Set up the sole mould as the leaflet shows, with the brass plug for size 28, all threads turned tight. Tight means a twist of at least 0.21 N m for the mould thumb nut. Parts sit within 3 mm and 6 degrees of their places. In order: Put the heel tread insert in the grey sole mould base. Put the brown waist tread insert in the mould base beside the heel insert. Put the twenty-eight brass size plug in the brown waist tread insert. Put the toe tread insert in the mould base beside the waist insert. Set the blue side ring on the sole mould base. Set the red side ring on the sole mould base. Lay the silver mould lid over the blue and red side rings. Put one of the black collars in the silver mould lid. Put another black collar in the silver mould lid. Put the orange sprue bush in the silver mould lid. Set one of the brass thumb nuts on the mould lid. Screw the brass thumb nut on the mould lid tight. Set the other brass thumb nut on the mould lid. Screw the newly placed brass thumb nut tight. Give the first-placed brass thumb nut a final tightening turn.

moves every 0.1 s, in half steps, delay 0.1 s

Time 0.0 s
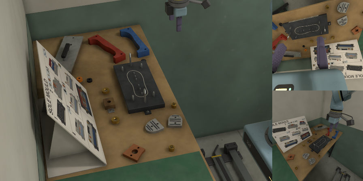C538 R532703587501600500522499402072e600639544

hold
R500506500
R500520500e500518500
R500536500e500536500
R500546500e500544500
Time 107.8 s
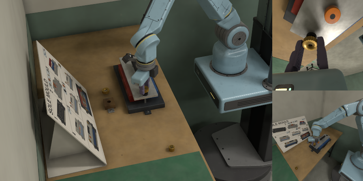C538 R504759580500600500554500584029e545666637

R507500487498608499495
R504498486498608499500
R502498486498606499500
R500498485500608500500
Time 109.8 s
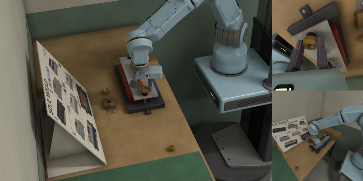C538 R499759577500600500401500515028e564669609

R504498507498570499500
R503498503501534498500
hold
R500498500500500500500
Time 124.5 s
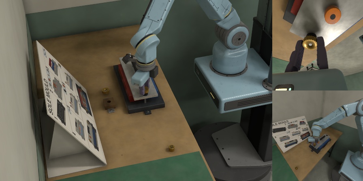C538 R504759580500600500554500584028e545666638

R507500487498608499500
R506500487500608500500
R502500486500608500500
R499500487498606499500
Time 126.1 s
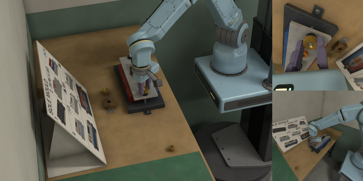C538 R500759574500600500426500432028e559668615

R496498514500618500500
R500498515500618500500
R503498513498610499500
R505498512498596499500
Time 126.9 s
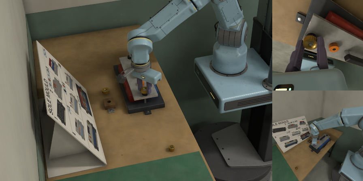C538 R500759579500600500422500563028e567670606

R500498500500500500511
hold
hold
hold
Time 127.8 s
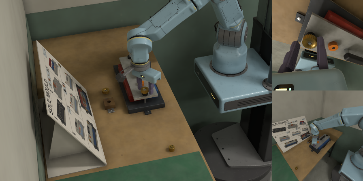C538 R499758579500600500422500563039e567670606

R479468511500472500500
R458478520500442500500
R441488528500422500500
R436494533501410502500
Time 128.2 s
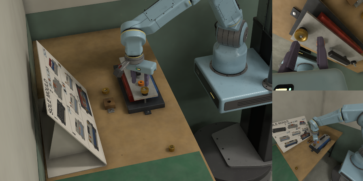C538 R493752582500600500407500537039e564669610

R433500534501408502500
R432502532502406501500
R432506532502406501500
R432514532502406501500
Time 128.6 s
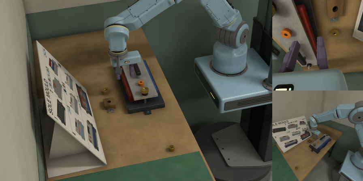C538 R478752589500600500405500468039e551671617

R436528533500410500500
R443546528500420500500
R458556520502440501500
R472560511501462502500
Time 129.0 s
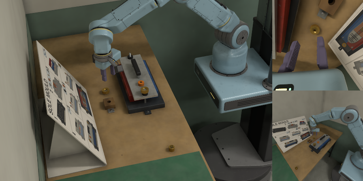C538 R464760596500600500442500418039e537677623

R486552505499480502500
R495536503
R500518500
R500506500500500500500
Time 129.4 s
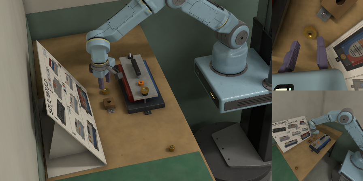C538 R462770597500600500454500411039e531682623

hold
hold
R501510498
R501522498
R501528498
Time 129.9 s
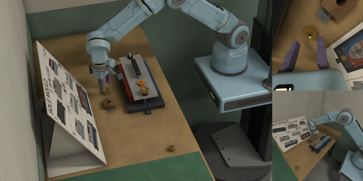C538 R462771597500600500454500411039e531683623

R500524500
R501520502
R503516505
R503508505
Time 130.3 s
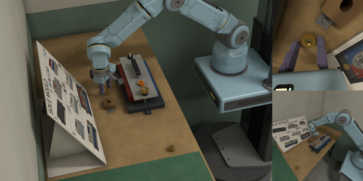C538 R462776597500600500454500411039e529685622

R501502504
hold
hold
R500500500500500500461
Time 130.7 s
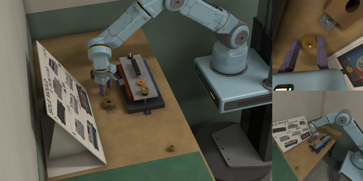C538 R462777598500600500454500411039e529685622

hold
hold
hold
hold
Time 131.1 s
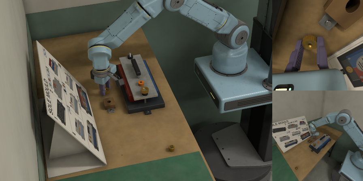C538 R462777598500600500454500411029e529685622

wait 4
R500502500
hold
hold
R500482500
R502460501500498500500
R506434508500486500500
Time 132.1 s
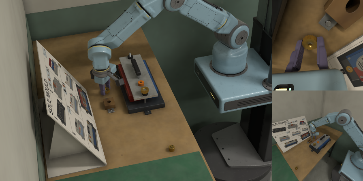C538 R462776598500600500454500411028e529684622

R512420518502468501500
R522418533502442501500
R532430542501418498500
R533450548501408498500
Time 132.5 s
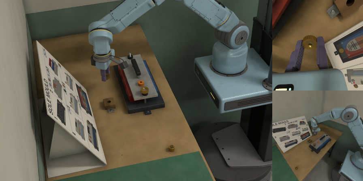C538 R465760602499600500478500403028e535676629

R533468548502406501500
R535482549502406501500
R535488549502406501500
R533494548500406500500
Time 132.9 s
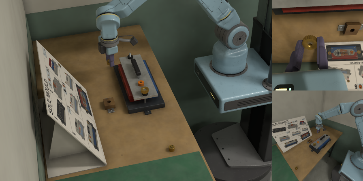C538 R472752612500600500546500411028e542667641

R533498546500408500500
R535500549502408501500
R535500549502406501500
R533500548500406500500
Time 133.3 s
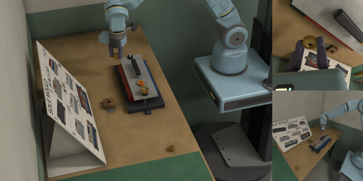C538 R480751623500600500593500463028e547662651

R533500548501408498500
R532500544502414501500
R529502541502422501500
R524504533500434500500
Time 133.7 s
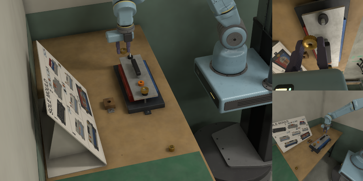C538 R487751633500600500595500531028e553658659

R518506527500446500500
R511512520500462500500
R508516510501476498500
R503510505
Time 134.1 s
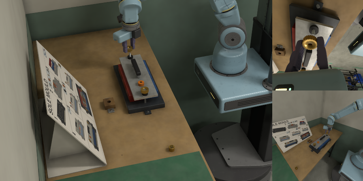C538 R491753639500600500575500567028e556657663

R501504502500498500500
R502500501
hold
hold
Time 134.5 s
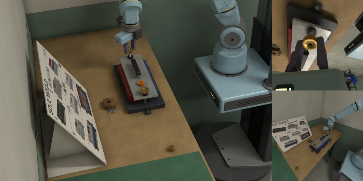C538 R492754640500600500571500570028e556657663

R500502500
R500506500
hold
R498504499
R498504501
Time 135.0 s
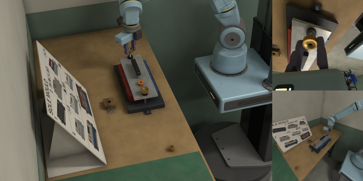C538 R492755640500600500572500570028e555657663

R499504502
R502506501
R500508500
R500508500
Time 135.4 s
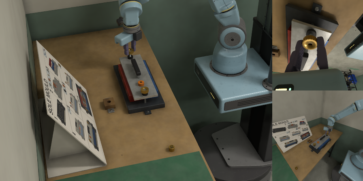C538 R492756640500600500572500570028e555658663

R500508500
R500508500
R500508500
hold
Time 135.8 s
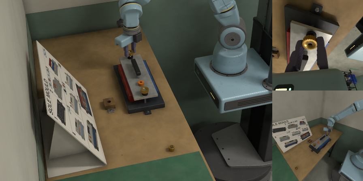C538 R492758640500600500571500570029e553658663

hold
R503502497500534500500
R504500493500570500500
R505500489500592500500
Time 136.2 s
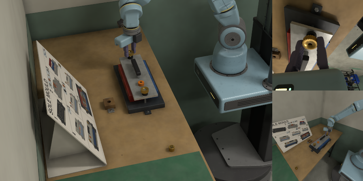C538 R492758640500600500578500563028e554658663

R503500488498600499500
R501500488498600501500
R499500487499602502500
R499500489500604500500
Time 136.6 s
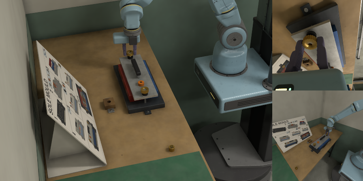C538 R492758637500600500600500495028e555658658

R496500491498606499500
R494498490498606499500
R494498492498608499500
R491498494498608499500
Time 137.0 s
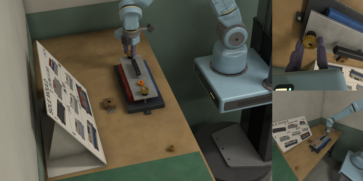C538 R491758635499600500566500425028e555658653

R491498496499610498500
R492498498499612498500
R491500502498614499500
R493500504498614499500
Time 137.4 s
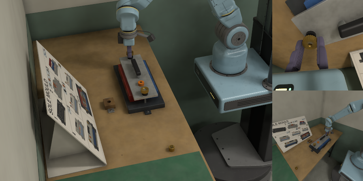C538 R488758634499600500489500401028e554659648

R495500505496616499500
R496500507496614499500
R498500506498590499500
R501500502498560499500
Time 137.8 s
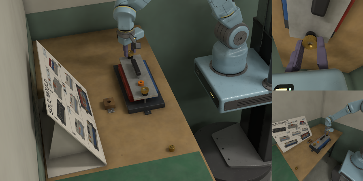C538 R486758636499600500417500444028e553660643

R502500501498544499500
R502500501498538499500
R502500501498538499500
R502500501498540499500e504502485
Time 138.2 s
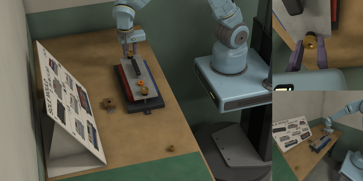C538 R485758637499600501402500479028e553661641

R503500503498562499500
R505500505498594499500
R508500508496612499500
R511500507496618499500
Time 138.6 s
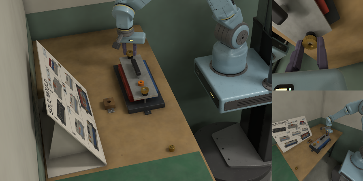C538 R486758639500600501404500528028e554661637

R511500505498606499500
R510500501498590499500
R506498500498560499500
R503498497498524499500
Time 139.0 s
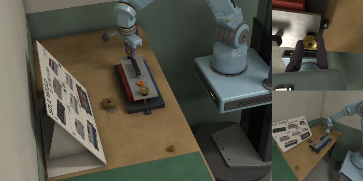C538 R487759641500600501454499589028e556663630

hold
hold
R494500498498466499510
R488500499500428500500
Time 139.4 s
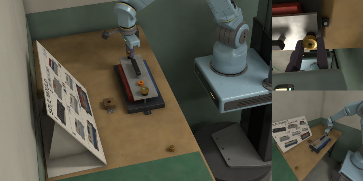C538 R488759641500600501464499593028e556663629

R485500494500402500500
R484500490500386500500
R485500486500380500500
R490500483501380502500
